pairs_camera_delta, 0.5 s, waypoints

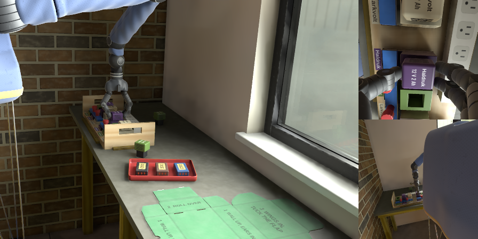R -312 -31 2012, -4 96 29, 92 -7 38, 53, tips 0 -38 176, 15 37 178, -15 37 178. Base. Camera 1518, 6 -96 -28

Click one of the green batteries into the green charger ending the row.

position x=+0 y=+0 z=+0 grip=+11 thumb thumb_x=+0 thumb_y=-6 thumb_z=+1 index index_x=+0 index_y=+5 index_z=+0 middle middle_x=+0 middle_y=+6 middle_z=+0 | base forward=+0 left=+0 turn_left=+0.0
